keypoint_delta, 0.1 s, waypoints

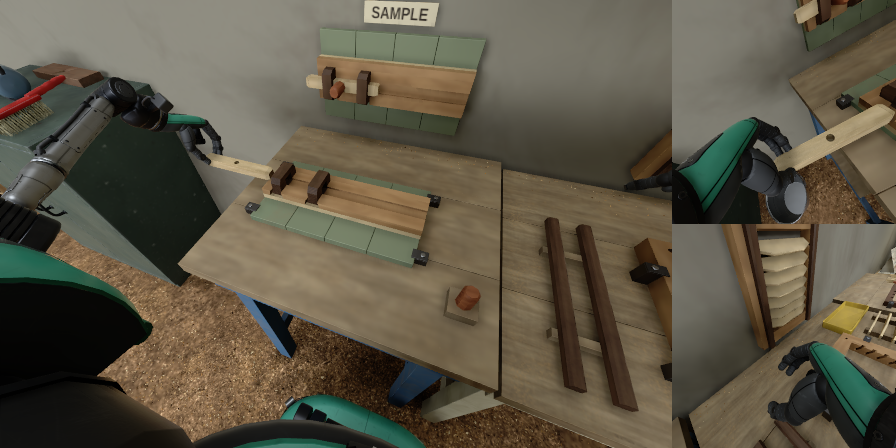R 533 325 345, -3 77 64, 100 0 6, 48, tips 15 15 125, 24 78 125, 6 78 125, -10 40 66, -21 39 59. L -342 404 582, 20 98 -10, -38 -2 -92, 20, tips 15 -30 124, 24 -65 125, 6 -65 125, -10 -42 56, -22 -42 51. Base. Head 22 44. Camera 468, -3 77 64, 100 4 0

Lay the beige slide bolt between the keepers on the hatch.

R499501500496499500506499500t500500499i500500500m500500500r500499499l501500500 L505500498506500514494500487t503472489i498515495m500515494r500500500l500500500 B500500500 E496500
